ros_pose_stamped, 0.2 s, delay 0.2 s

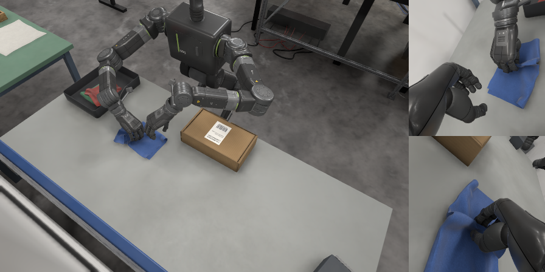R 539 15 855, 0 0 -100, 1 100 0, 0, tips 16 44 121, 21 59 125, 4 59 124, -13 55 122, -28 57 110. L 539 161 992, -1 0 -100, -76 65 0, 30, tips 15 -24 124, 21 -69 125, 4 -70 126, -12 -70 121, -27 -72 109. Base. Camera 1019 671 1883, -51 -31 -80, -55 83 3
right_pose: {position: {x: 0.5388, y: 0.0153, z: 0.8552}, orientation: {x: 0.003, y: 1.000, z: 0.001, w: 0.002}}
right_gripper: {position: 0.0002}
right_thumb: {thumb_x: 0.0162, thumb_y: 0.0436, thumb_z: 0.1213}
right_index: {index_x: 0.0209, index_y: 0.0588, index_z: 0.1249}
right_middle: {middle_x: 0.0042, middle_y: 0.0587, middle_z: 0.1244}
right_ring: {ring_x: -0.0127, ring_y: 0.0552, ring_z: 0.1219}
right_little: {little_x: -0.0278, little_y: 0.0566, little_z: 0.1096}
left_pose: {position: {x: 0.5386, y: 0.1607, z: 0.9924}, orientation: {x: 0.419, y: -0.908, z: 0.000, w: 0.003}}
left_gripper: {position: 0.0304}
left_thumb: {thumb_x: 0.0149, thumb_y: -0.0241, thumb_z: 0.1242}
left_index: {index_x: 0.0212, index_y: -0.0693, index_z: 0.1252}
left_middle: {middle_x: 0.0042, middle_y: -0.0696, middle_z: 0.1255}
left_ring: {ring_x: -0.0124, ring_y: -0.0700, ring_z: 0.1213}
left_little: {little_x: -0.0273, little_y: -0.0722, little_z: 0.1093}
base: {forward: 0.0000, left: 0.0000, turn_left: 0.000}

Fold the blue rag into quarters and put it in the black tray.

right_pose: {position: {x: 0.5392, y: 0.0152, z: 0.8572}, orientation: {x: 0.003, y: 1.000, z: 0.001, w: 0.002}}
right_gripper: {position: 0.0000}
right_thumb: {thumb_x: 0.0190, thumb_y: 0.0652, thumb_z: 0.1109}
right_index: {index_x: 0.0204, index_y: 0.0415, index_z: 0.1177}
right_middle: {middle_x: 0.0046, middle_y: 0.0515, middle_z: 0.1212}
right_ring: {ring_x: -0.0127, ring_y: 0.0533, ring_z: 0.1218}
right_little: {little_x: -0.0278, little_y: 0.0559, little_z: 0.1096}
left_pose: {position: {x: 0.5388, y: 0.1609, z: 0.9922}, orientation: {x: 0.419, y: -0.908, z: 0.000, w: 0.003}}
left_gripper: {position: 0.0303}
left_thumb: {thumb_x: 0.0148, thumb_y: -0.0242, thumb_z: 0.1242}
left_index: {index_x: 0.0207, index_y: -0.0692, index_z: 0.1259}
left_middle: {middle_x: 0.0043, middle_y: -0.0696, middle_z: 0.1256}
left_ring: {ring_x: -0.0124, ring_y: -0.0694, ring_z: 0.1212}
left_little: {little_x: -0.0280, little_y: -0.0720, little_z: 0.1092}
